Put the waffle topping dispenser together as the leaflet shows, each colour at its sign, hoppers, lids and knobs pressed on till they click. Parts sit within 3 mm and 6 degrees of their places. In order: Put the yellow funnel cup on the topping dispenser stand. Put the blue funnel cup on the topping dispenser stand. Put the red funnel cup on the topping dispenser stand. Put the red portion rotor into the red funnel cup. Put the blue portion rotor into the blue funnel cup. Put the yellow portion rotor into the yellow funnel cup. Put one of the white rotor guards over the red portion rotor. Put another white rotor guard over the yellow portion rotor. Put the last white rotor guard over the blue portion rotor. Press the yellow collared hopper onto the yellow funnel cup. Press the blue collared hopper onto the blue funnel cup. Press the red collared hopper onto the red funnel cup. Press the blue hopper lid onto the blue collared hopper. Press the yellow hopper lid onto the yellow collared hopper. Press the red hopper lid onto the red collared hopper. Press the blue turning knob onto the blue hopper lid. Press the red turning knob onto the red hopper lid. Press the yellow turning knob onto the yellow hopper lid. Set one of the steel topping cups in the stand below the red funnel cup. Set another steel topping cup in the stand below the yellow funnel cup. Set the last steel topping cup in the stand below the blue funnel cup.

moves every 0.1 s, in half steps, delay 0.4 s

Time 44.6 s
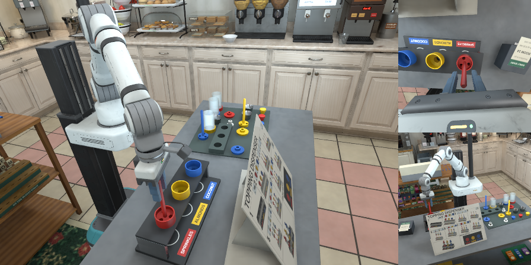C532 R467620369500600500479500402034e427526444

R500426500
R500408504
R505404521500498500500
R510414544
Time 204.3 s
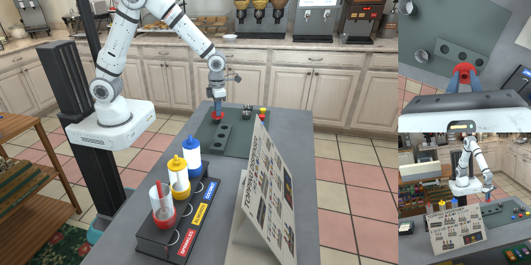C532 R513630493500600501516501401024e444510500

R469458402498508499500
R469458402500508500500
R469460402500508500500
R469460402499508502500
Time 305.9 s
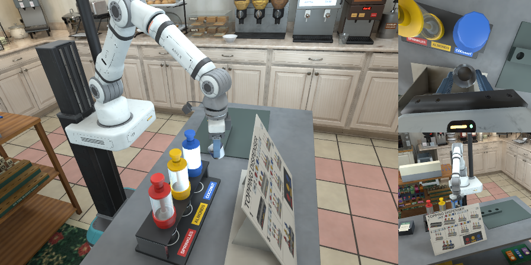C532 R507623413499600500505501600052e444520467

R498570504499498502500
R495564509500498509500
R495550513500496516500
R494534515500494521500
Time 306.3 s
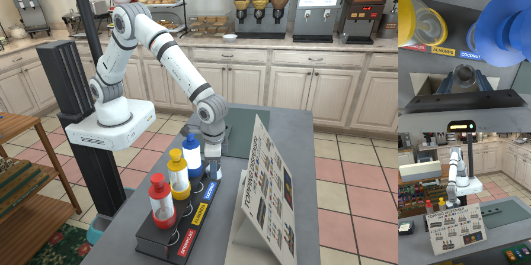C532 R505639407499600500511500599052e447527458

R493524517502494522500
R491522516502494522500
R491520516502494522500
R493520517502496522500
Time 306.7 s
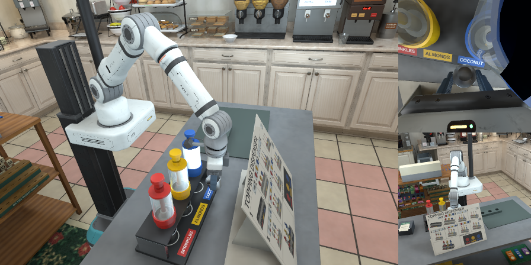C532 R504652409491600500508500600052e453534455

R492522514501496519500
R491524513500496516500
R491520509502496510500
R493516505500498504500
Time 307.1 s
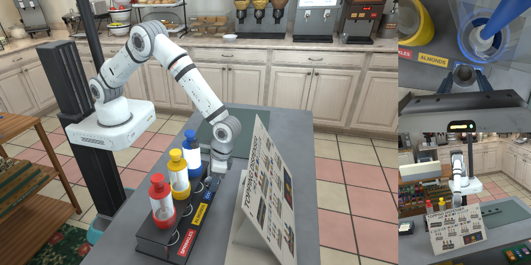C532 R502657412475597501504500600052e459540455

R495510502
hold
hold
hold
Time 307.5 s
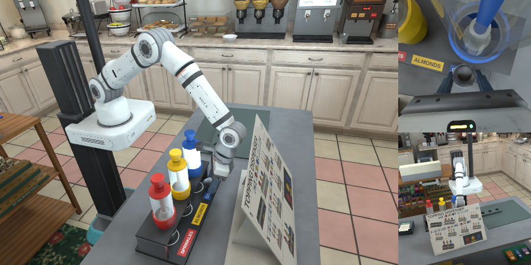C532 R501661415466594501502500600052e463546455

hold
hold
hold
hold
R500500500500500500514
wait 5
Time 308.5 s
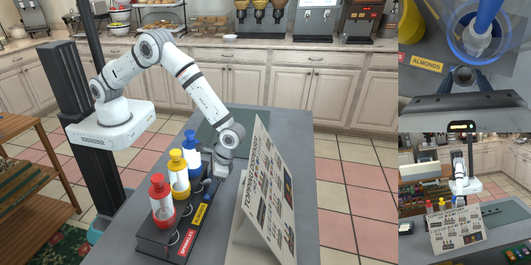C532 R500662415466594501502500600052e464546455

R504500500500500496500
R512500499500500491500
R516498500499500486500
R521498500501500482500
R522498501501500480500
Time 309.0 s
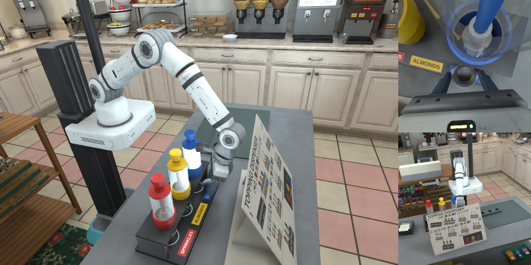C532 R500662415466594501502500600066e464546455

R522500498499500481500
R523498499499500481500
R523498499499502481500
R519498499501500482500
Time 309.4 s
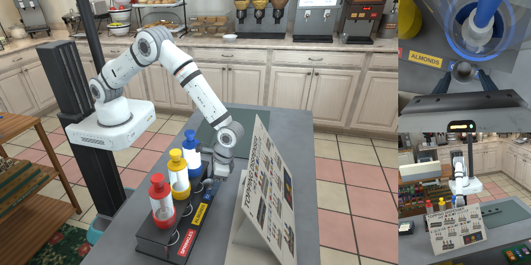C532 R504662415475597501502500600066e462544456

R517498498500500484500
R514498499499500488500
R506498501
hold
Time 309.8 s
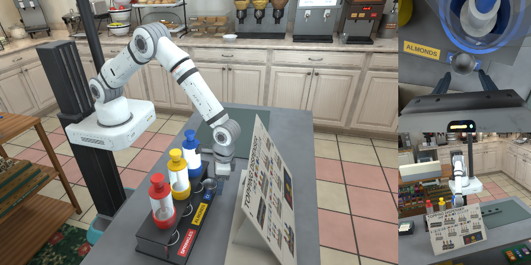C532 R509662415488599500502500600066e460542456

hold
hold
R500500500
R500502500
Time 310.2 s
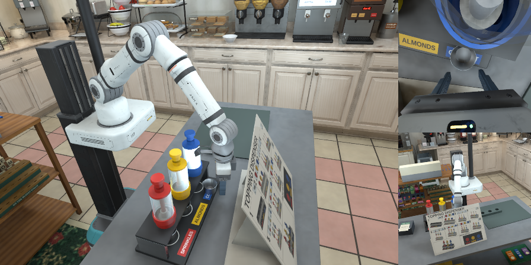C532 R511662414497600500502500600066e459540456

hold
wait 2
R500500500505506498460
R498500499510514498460
R496502498513518498460
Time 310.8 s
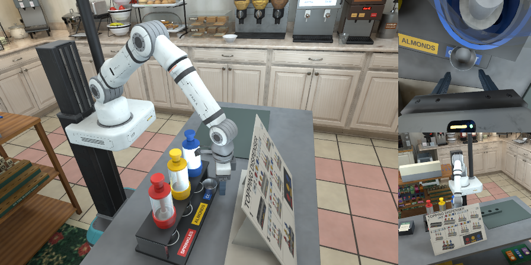C532 R511662415496600500502500600066e459541456

R497502496514520496463
R497500496515520497500
R497500496515520497500
R497502496515520497500
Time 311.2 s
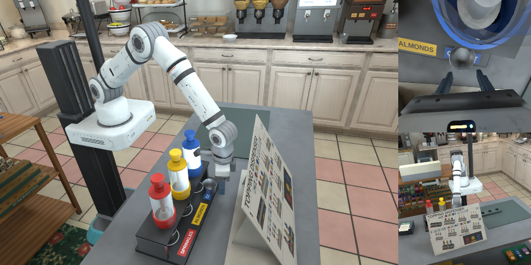C532 R511662414497600505508495600052e459541455

R497502496515520497500
R495500497514518499500
R492500498512516499500
R490500502510510503500
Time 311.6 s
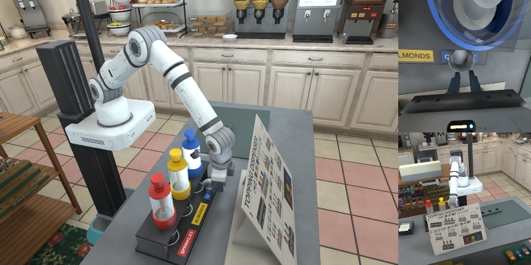C532 R511663414502599516523484596020e458543451

R486500504507502508500
R486500504505496512500
R486498504505496512500
R486498504505496512500
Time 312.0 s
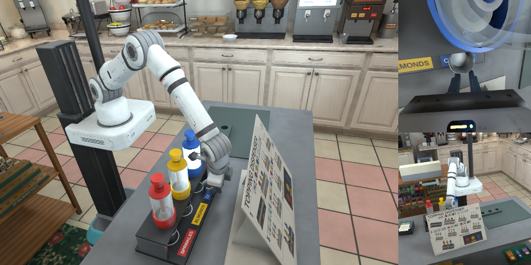C532 R509663413505597525534475591020e456545447

R486498504504496514500
R486498504504496514500
R488498505505496512500
R488498505505496512500
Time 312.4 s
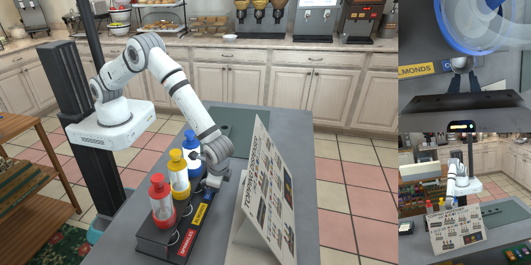C532 R507663414497596529535474590020e457547446

R489498503504496514500
R489500503506496514500
R486500504507496513500
R486498504505496512500
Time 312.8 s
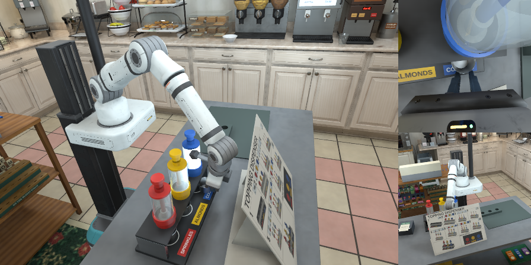C532 R504662415487594532535474590020e458550446

R488498505505496512500
R490498506504496514500
R489500503504496514500
R489498503505496512500
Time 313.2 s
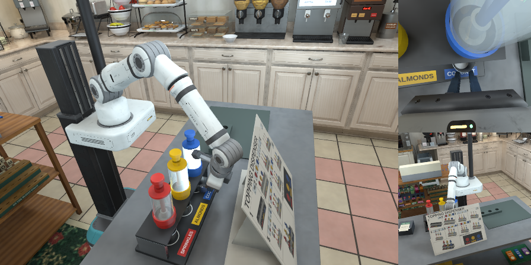C532 R501662415477591535535474590020e460553445

R489500503506498510500
R494498503503498506500
hold
hold
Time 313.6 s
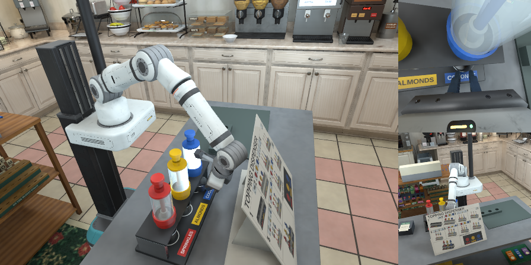C532 R499662416467587537535474590020e462556445

R500500500
hold
hold
R497500501501500503500
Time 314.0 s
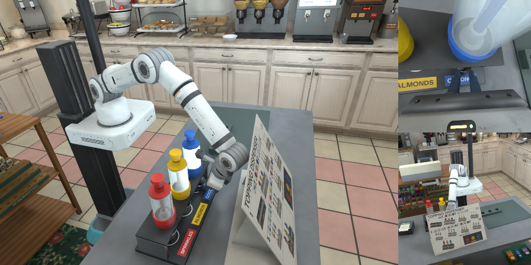C532 R498662417464585539535474590020e463558444

R495500502502498505500
R494498503503498506500
R494498503503498506500
R489500503
R488500505501500503500
R491498504
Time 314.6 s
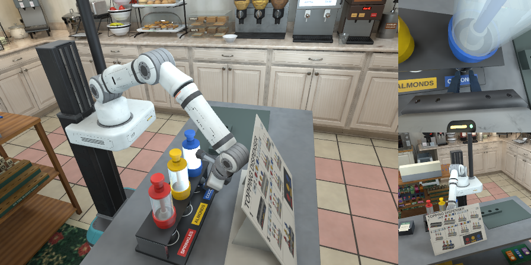C532 R498662417462584539535474590020e463559444

hold
hold
hold
hold
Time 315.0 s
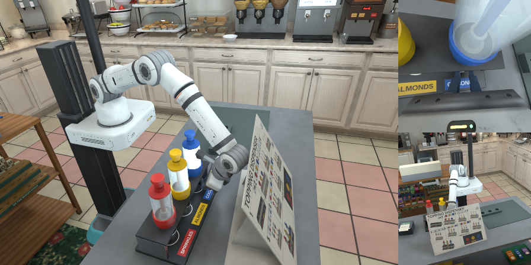C532 R496662418459582540535473590020e463560444

R498500499
R496500500
hold
hold
hold
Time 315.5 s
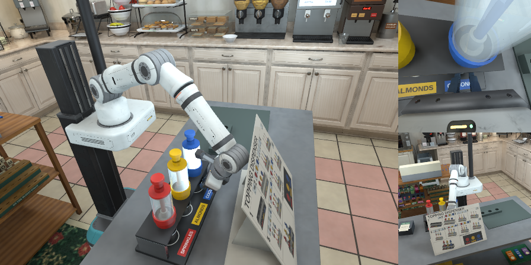C532 R495662418459582540535474590020e463559444

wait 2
R508496498497502494500
R517494493493504487500
R521492491493504483500
R522492489492504482500
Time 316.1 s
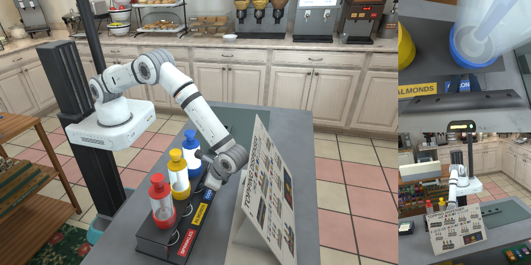C532 R495662418459582540535474590020e463559444

R520488488488500480500
R516484483485496481500
R509480482483492482500
R504478480480488482500
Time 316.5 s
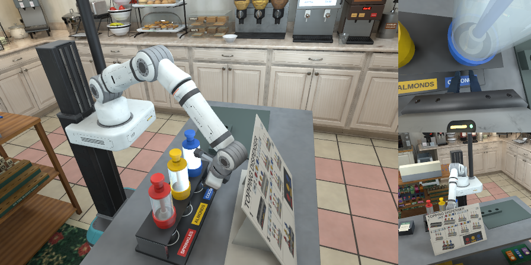C532 R498661417466586538535474590020e462556445

R501476480479486484500
R500476479478486486500
R500472479478486486500
R501464480479486484500
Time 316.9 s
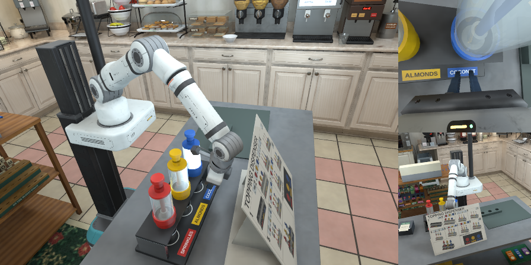C532 R501658414478593528529479593020e459548447

R500442484483488486500
R499424488489492492500
R501412494493496496500
R501408498
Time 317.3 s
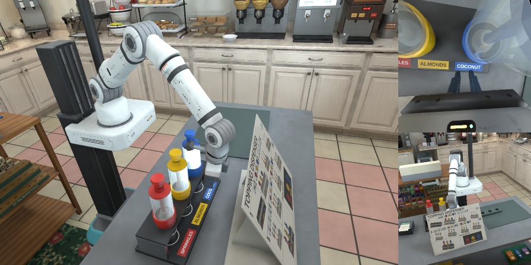C532 R501653409487598511517491598020e454539452

R501406498
R500406500
R500406500
R500406500
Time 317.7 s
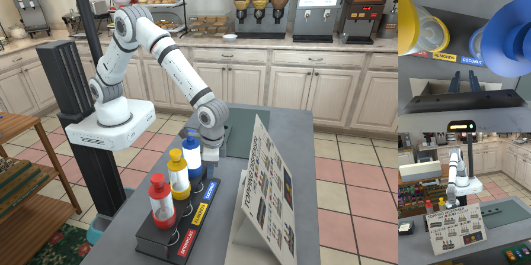C532 R501638407493600501511500599020e448528458

R501408498
R501412498
R500426500
R500442500
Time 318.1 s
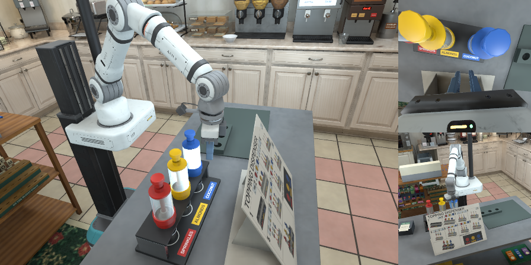C532 R501617407493600500511500599020e442521463

R500470500
R500490500
R500500500
hold
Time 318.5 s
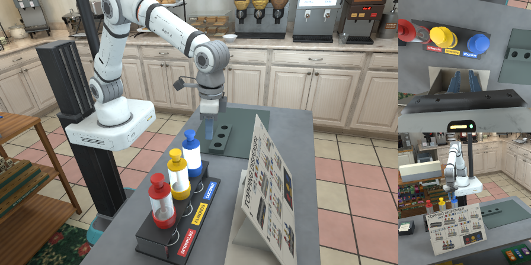C532 R501599407493600500511500599020e439517466

R496500503500500500540
R484492512500500500540
R472482523500500500540
R460474536500500500540
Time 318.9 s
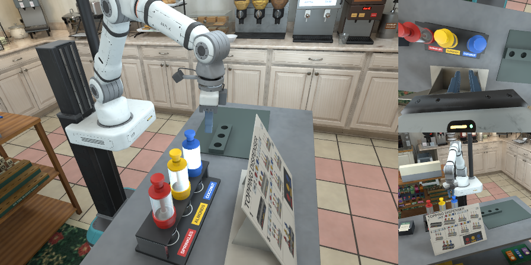C532 R501595407493600501511500599020e438517467

R454472539500500500540
R453472541502500501534
R454472539
R459476535
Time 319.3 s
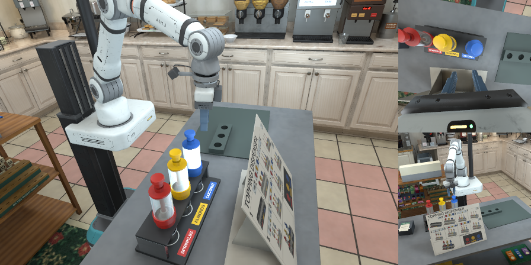C532 R497593410493600501511500599041e435514469

R467480528500500500500
R483488516
hold
hold
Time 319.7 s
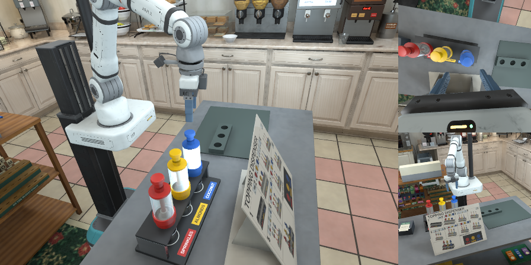C532 R488587418493600501511500599077e426507477

hold
hold
hold
hold
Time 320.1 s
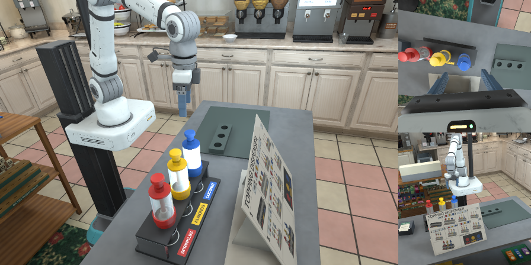C532 R484585421493600501511500599080e422504481

hold
hold
hold
hold
